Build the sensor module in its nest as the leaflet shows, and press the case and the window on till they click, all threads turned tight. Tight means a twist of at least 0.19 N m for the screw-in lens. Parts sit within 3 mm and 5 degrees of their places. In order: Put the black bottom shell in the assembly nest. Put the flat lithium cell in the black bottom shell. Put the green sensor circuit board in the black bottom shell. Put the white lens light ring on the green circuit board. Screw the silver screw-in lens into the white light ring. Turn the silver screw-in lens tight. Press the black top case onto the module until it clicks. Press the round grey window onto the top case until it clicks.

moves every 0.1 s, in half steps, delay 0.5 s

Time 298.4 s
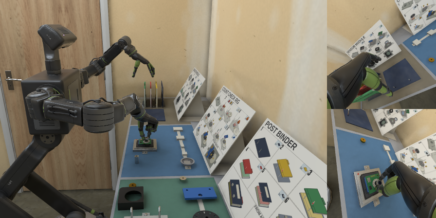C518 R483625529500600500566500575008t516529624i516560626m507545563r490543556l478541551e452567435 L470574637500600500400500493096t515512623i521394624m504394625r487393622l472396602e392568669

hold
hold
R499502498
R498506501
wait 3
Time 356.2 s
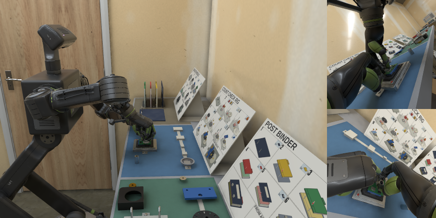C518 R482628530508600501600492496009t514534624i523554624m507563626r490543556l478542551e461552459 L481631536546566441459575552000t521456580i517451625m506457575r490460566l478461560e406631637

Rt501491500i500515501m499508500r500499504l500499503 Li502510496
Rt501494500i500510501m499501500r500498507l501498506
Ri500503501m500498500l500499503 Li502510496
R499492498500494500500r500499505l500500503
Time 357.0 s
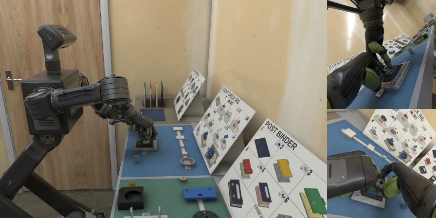C518 R482628529507600500600493495033t515523624i523571625m506573625r490541561l478540555e461552460 L481631536546566441459575552000t521456580i517452624m506457575r490460566l478461560e406631637

hold
hold
hold
R499502498502478499500
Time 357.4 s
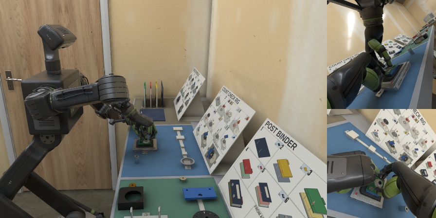C518 R482626529507600500600493503033t515522624i524570625m506570625r490540565l478539558e460551457 L481631536546566441459575552000t521456580i517453624m506457575r490460566l478461560e406631637

R500506500502458499500 Li501509497
R499510498500456500500
R499512498500466500500e488502474
R499508498500482500500 Li501510496
R500502500500494500500t500505500i500494500m500494500
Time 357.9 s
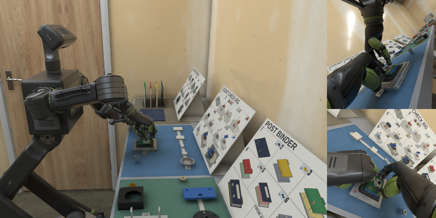C518 R482625529507600501599493508032t515523624i524570625m506570625r490540566l479539559e459550455 L481631536546566441459575552000t521456580i517452624m506457575r490460566l478461560e406631637

Rt500511500i500489500m500489500
Ri500495500m500493500
Rt500504500i500495500m500494500
Rt500505498i499496499m500495498
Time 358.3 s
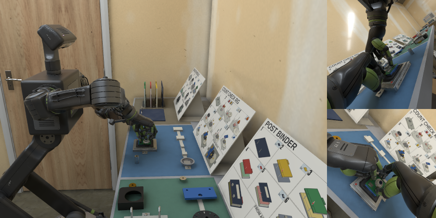C518 R482628529507600503593493536032t515523624i524570625m506570625r490540566l479539559e456552447 L481631536547566441459575552000t521456580i517452625m506457575r490460566l478461560e406631637

Rt502523491i498487495m499486493r500500498l500500498
Rt504537482i497482492m498480489r500500497
Rt505537481m498478488r500500497l500500497 Li501509497
R502502496500504500500i497486494m500478489r500500497
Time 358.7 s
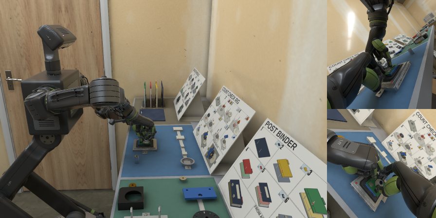C518 R482628529506600503592493539017t515530624i524561626m507563626r490540566l479539559e456551447 L481631536547566441459575552000t521456580i517453624m506457575r490460566l478461560e406631637

R500502494500512500500t504535483i498488495m500479489r500500497l501501498
R502504493500522500500t505538480i498486493m494477488r500500497l501501498 Li501507497
R503504492500530500500t506539479i498486493m495476487r500500497l500501498
R505506490498532501500t506537480i498494497r500500497l500500498 Li501508497
